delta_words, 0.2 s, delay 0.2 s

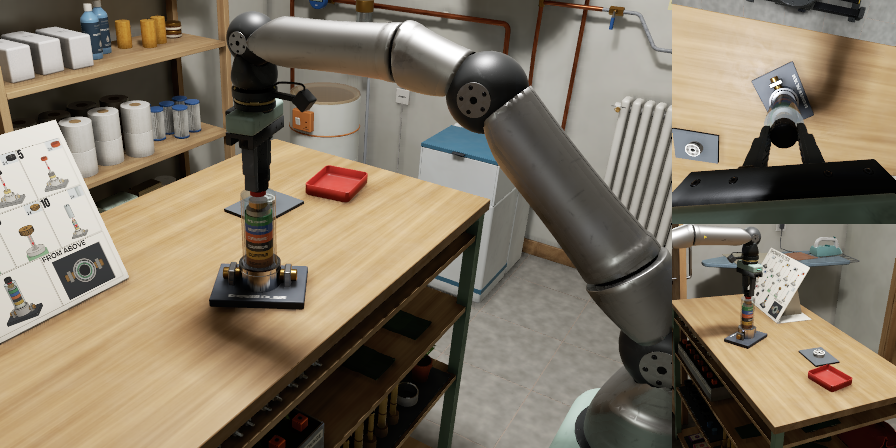R -115 438 997, 0 100 0, -35 0 -94, 33. Camera 651, 1 46 89, 100 -3 0

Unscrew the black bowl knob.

R ccw 51 close 33
